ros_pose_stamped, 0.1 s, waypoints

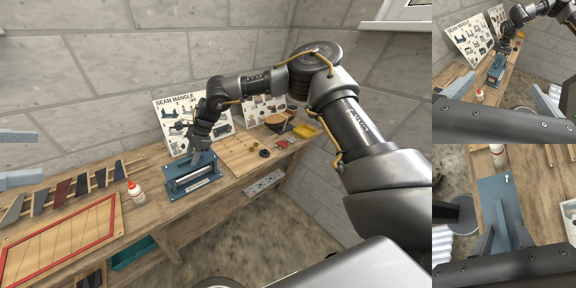R 546 -46 958, -11 41 -91, 97 26 0, 42. L 375 212 1217, 42 -75 -51, -88 -47 -3, 110. Base. Head -17 40. Camera 131 -25 1377, 73 -22 -65, -29 -96 0
right_pose: {position: {x: 0.5459, y: -0.0465, z: 0.9578}, orientation: {x: -0.593, y: -0.776, z: -0.132, w: 0.171}}
right_gripper: {position: 0.0416}
left_pose: {position: {x: 0.3748, y: 0.2120, z: 1.2171}, orientation: {x: 0.740, y: -0.455, z: 0.432, w: 0.243}}
left_gripper: {position: 0.1100}
base: {forward: 0.0000, left: 0.0000, turn_left: 0.000}
head: {pan: -0.297, tilt: 0.702}

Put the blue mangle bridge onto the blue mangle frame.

right_pose: {position: {x: 0.5521, y: -0.0681, z: 0.9846}, orientation: {x: -0.593, y: -0.775, z: -0.132, w: 0.170}}
left_pose: {position: {x: 0.3745, y: 0.2116, z: 1.2178}, orientation: {x: 0.738, y: -0.459, z: 0.430, w: 0.245}}
base: {forward: 0.0000, left: 0.0000, turn_left: 0.001}
head: {pan: -0.299, tilt: 0.705}
